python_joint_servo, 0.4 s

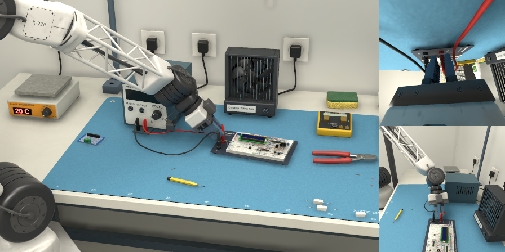R joints -11 -46 83 91 -54 35 90, 627 30 41, 52 -37 -77, 61 79 2, 15. Camera -264 -1280 908, 46 75 -47, 84 -53 -3
arm.servo_j([-0.194, -0.806, 1.456, 1.589, -0.945, 0.612, 1.576])
arm.gripper.move(0.015)

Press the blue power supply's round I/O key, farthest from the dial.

arm.servo_j([-0.220, -0.813, 1.344, 1.686, -0.828, 0.606, 1.423])
